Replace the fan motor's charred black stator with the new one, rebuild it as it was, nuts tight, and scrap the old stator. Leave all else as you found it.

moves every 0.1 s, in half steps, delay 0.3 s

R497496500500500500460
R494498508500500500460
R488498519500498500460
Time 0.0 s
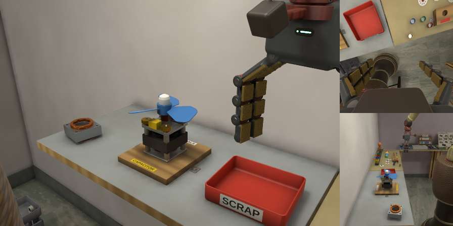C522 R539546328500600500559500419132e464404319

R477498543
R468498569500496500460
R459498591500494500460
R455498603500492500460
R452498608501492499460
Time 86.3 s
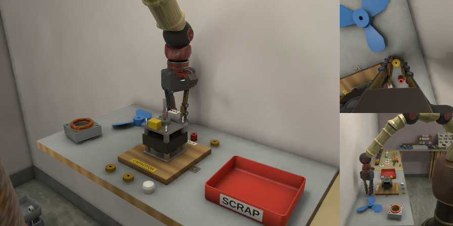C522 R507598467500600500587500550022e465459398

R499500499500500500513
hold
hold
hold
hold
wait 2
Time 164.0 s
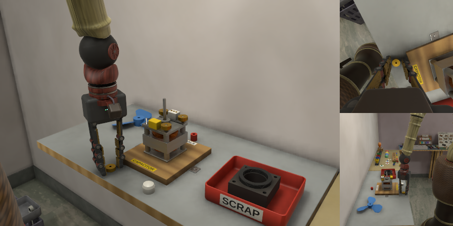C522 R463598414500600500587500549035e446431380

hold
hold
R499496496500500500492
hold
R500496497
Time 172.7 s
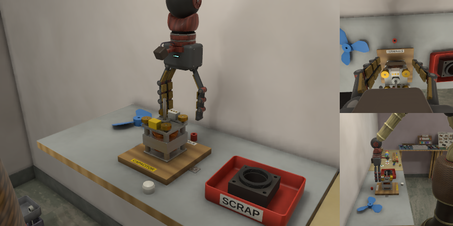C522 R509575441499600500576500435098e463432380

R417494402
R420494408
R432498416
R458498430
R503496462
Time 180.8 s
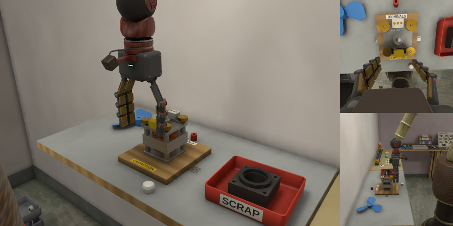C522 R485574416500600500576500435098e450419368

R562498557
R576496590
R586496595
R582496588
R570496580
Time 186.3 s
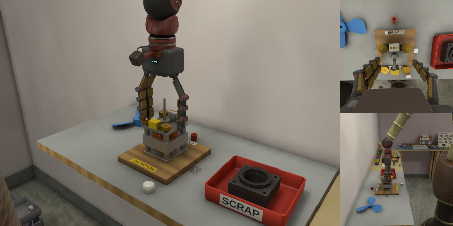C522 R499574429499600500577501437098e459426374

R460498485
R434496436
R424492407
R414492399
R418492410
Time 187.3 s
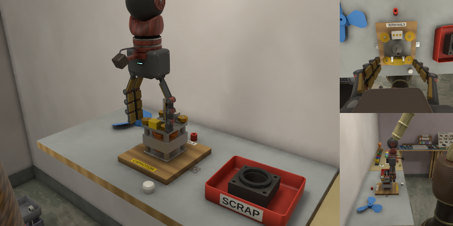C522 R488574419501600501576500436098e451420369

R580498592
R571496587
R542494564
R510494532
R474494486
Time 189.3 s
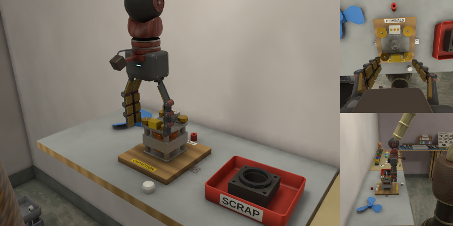C522 R488575418500600500576500435098e452420368

R563498573
R578498589
R574498587
R545496565
R510494534
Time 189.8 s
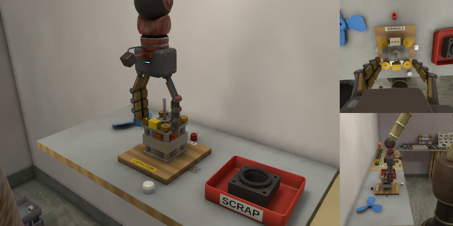C522 R495574426500600500576500435098e456424372

R471494486
R450492448
R436496420
R426496418
R434496425
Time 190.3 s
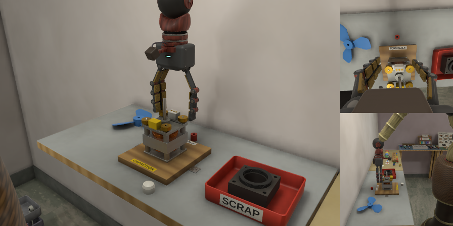C522 R504574439501600500576500436099e459430379

R445498431
R463498447
R501496486
R544498533
R572500570
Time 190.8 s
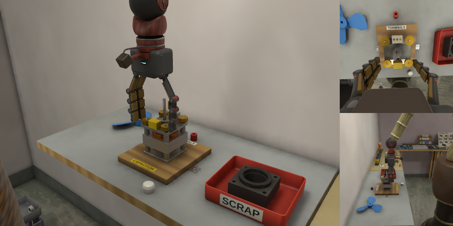C522 R490574421501600501577500436098e452420370

R582500590
R575498589
R542494564
R508492533
R472492484
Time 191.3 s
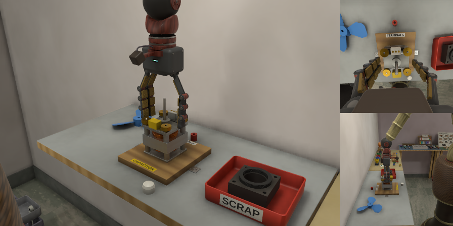C522 R499575431500600500576500435098e458426375

R452494447
R434496422
R426496418
R434496425
R445500431
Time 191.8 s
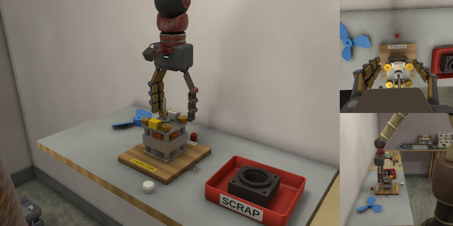C522 R502574436501600501577500436100e458428377

R464500449
R501496486
R544496533
R570500569
R582500590
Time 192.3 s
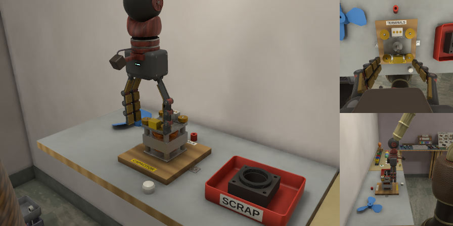C522 R488574419501600501577500436098e451420369

R574498587
R543494566
R508494533
R472492484
R452492447
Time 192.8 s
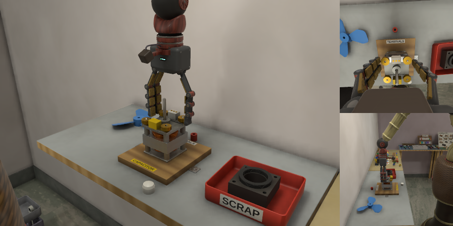C522 R503575435500600500576500435098e459429377

R433496420
R426494418
R432496424
R447498432
R463500447
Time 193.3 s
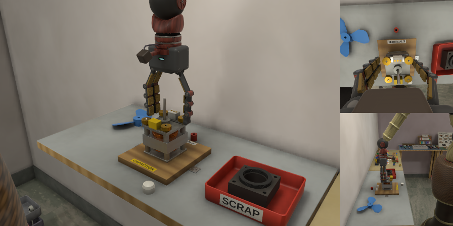C522 R498575432500600501577500436098e456425375

R501496486
R544498533
R572500570
R582500590
R574498587
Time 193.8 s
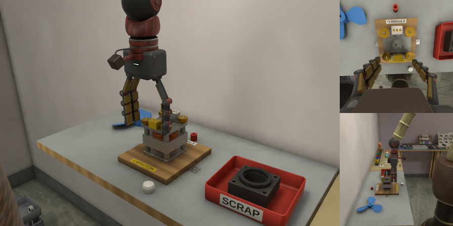C522 R488574419501600501576500436098e452420369

R544494563
R508492533
R472492484
R452494447
R436496420
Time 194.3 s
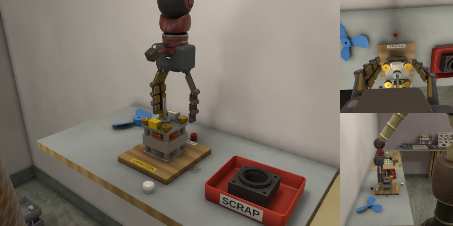C522 R505575438500600499576500435098e460430379

R426496418
R434496425
R447500432
R466500450
R501498486
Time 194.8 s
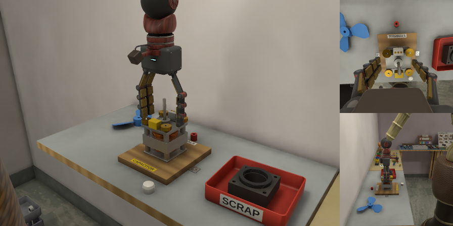C522 R494574428501600501576500436098e454423373

R544498533
R569500570
R581498589
R574496587
R545494565
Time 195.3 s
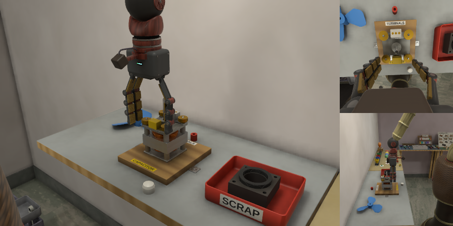C522 R491574421501600501576500435098e453421370

R508494533
R472494484
R452494447
R434496422
R428496420
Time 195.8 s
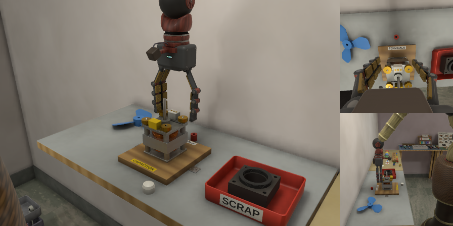C522 R505575440500600499576500435098e460431379

R432496424
R445498431
R459498443
R486496470
R506498489
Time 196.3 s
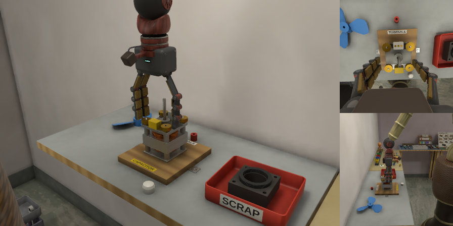C522 R493574425502600502577500436101e453422371

hold
hold
hold
hold
R501494501
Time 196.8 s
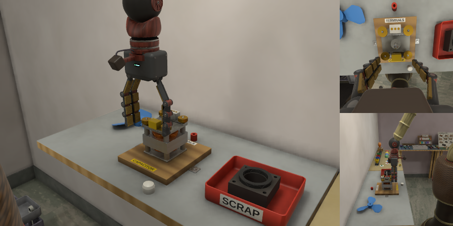C522 R488575418500600500576500435098e452420368

R512496513
R539496543
R564498571
R578498589
R574498587
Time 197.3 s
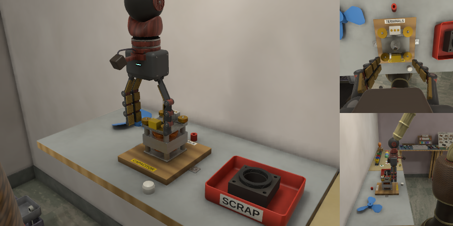C522 R489574419500600500576500435098e452420369

R545496565
R513494532
R474494483
R452492447
R436496423
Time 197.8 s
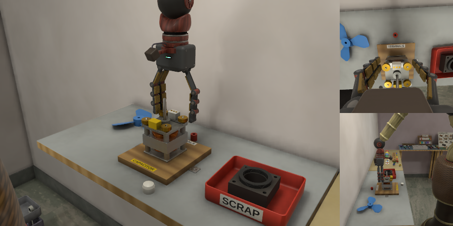C522 R505575438500600499576500435098e460430379

R416498404
R425490417
R441496429
R460504444
R485502468
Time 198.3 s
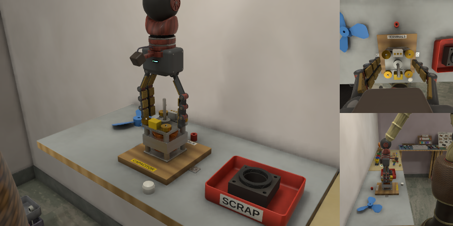C522 R495575428501600501577500436098e455423373

hold
R506498495
hold
hold
hold
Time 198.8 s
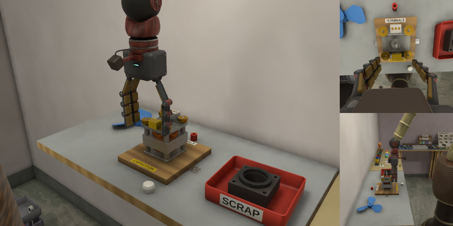C522 R488574418501600501576500436098e452420368

R499484499
R499470499500498500500
R499446501500490500500
R497428503500478500460
R497416508501458501460
